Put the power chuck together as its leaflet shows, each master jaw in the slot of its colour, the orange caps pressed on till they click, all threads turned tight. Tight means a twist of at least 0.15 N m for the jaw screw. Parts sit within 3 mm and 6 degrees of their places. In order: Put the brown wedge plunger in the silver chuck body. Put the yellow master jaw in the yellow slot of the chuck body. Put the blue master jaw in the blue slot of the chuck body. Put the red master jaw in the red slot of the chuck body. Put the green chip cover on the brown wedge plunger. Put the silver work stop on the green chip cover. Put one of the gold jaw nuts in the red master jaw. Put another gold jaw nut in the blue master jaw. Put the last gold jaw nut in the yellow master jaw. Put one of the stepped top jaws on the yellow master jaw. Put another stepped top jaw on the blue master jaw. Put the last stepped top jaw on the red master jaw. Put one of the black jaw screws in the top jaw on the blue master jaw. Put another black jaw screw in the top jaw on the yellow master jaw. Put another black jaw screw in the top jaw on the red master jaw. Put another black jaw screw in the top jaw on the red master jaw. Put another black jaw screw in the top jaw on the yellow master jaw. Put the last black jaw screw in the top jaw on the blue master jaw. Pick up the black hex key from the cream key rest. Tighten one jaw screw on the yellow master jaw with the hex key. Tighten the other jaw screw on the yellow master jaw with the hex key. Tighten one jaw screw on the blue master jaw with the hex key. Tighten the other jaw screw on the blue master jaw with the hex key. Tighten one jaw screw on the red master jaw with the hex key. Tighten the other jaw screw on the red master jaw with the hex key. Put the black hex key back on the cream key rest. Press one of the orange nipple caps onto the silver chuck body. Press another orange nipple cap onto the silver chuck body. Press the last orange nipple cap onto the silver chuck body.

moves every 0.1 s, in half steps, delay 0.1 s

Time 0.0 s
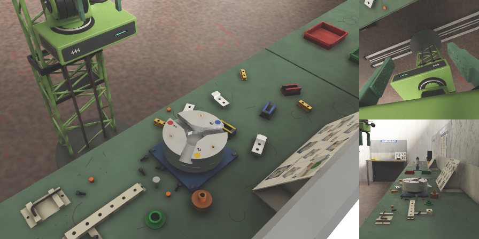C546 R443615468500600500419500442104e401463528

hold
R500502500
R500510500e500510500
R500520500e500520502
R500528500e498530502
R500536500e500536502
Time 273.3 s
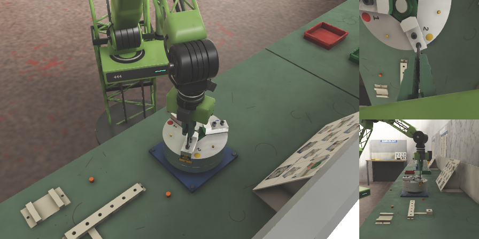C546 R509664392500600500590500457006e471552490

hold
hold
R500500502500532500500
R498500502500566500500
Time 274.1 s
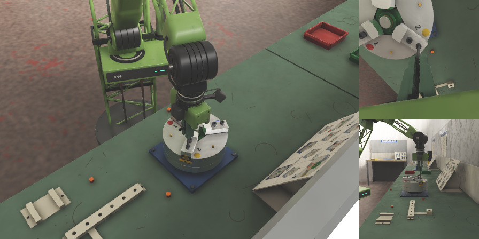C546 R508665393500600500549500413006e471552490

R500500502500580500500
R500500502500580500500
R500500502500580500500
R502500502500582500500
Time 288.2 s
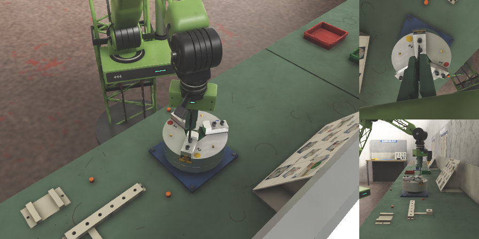C546 R510659395500600500400500503006e471550494

R500498502500416500500
R500498502500416500500
R502498502500416500500
R501498504500416500500
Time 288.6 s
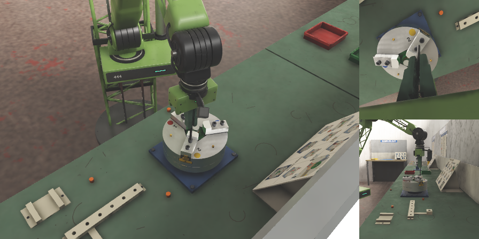C546 R510658395500600500417500444006e471550494

R499498504500416502500
R499500504500416502500
R502500502500416500500
R499498504500416500500
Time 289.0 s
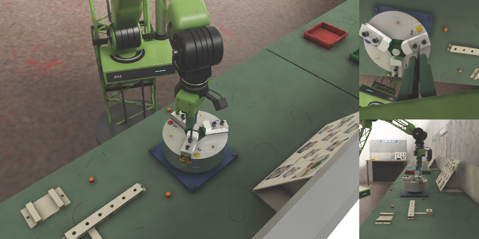C546 R510658396500600500466500406006e471550495

R499498504500416500500
R501498504500416500500
R502498502500416500500
R500498502500414500500
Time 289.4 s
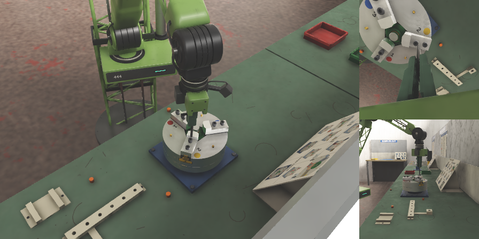C546 R510658397500600500527500404006e471549496

R499498504500414500500
R499498504500416500500
R501498504500418500500
R502498502500430500500
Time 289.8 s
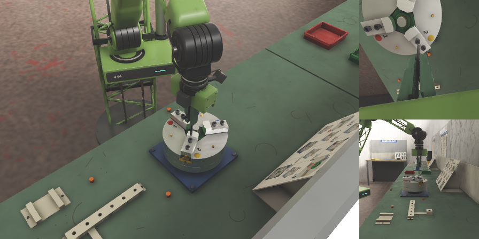C546 R510658397500600500579500439006e471549496

R500498502500450500500
R500500500500472500500
R500500500500488500500
R500500500500496500500
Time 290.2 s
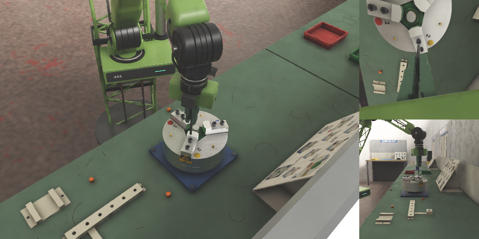C546 R510657398500600500594500467006e471549497

hold
hold
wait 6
R502512502500486500500
R504522503500474500500
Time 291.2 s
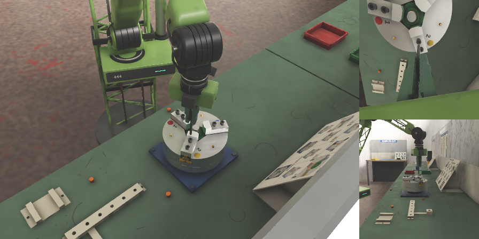C546 R510657398500600500595500468006e471549497

R502524500500470500500
R500520500500472500500
R500516500500484500500
R502512500
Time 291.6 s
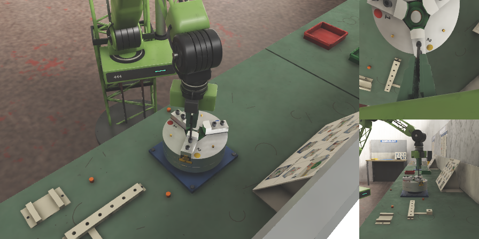C546 R511662398500600500599500487006e471550495

R500510500
R500510500
R500510500
hold
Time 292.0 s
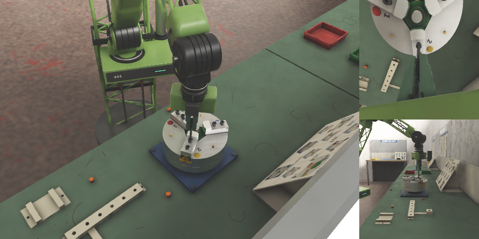C546 R511664398500600500599500489006e472550495

hold
R500502500500532500500
R500500502500566500500
R498500502500582500500
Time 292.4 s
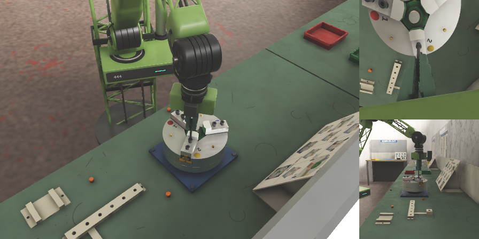C546 R511664398500600500596500473006e472550494

R498500502502582500500
R500500502502582500500
R500500502500582500500
R499500504500582500500
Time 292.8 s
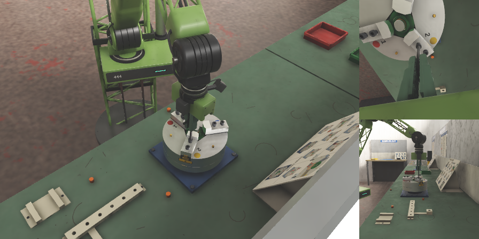C546 R510664398499600500563501423006e472550494

R499500504500582498500
R499500504500582498500
R502500502500582500500
R502500502502582500500
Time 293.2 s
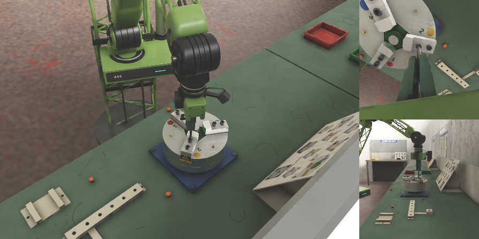C546 R510664399500600499508499400006e471550495

R502500502502582498500
R502500502500582498500
R504500503500582500500
R504500503500582500500
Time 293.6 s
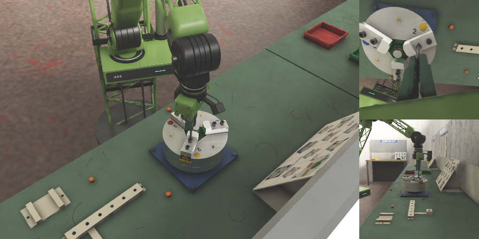C546 R510665399500600500449500414006e472550495

R504500503500582498500
R504500503500580498500
R504500501500580500500
R504500501500582500500
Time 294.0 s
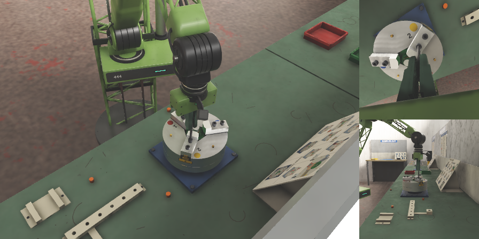C546 R511665400500600500409500458006e472550495

R504500501500582498500
R504500501500582498500
R504500501500582498500
R504500499500582498500
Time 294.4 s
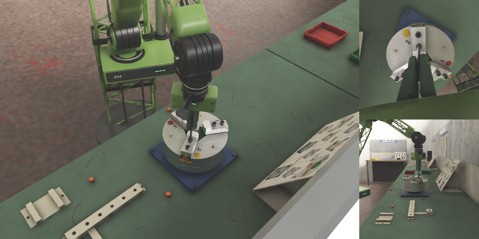C546 R511665400499600500402499518006e472550495

R502500498500582498500
R502500498500582498500
R502500498500582500500
R502500498500582500500
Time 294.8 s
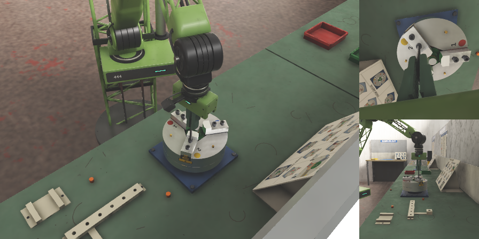C546 R512665399500600500430500572006e472550495

R502500498500582500500
R502500498498582498500
R502500498500582500500
R500500498500582500500
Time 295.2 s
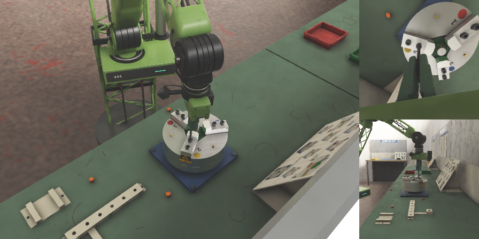C546 R512665399500600500484500599006e472550495

R500500498500580498500
R500500498500580498500
R500500498500582500500
R500500498500582500500
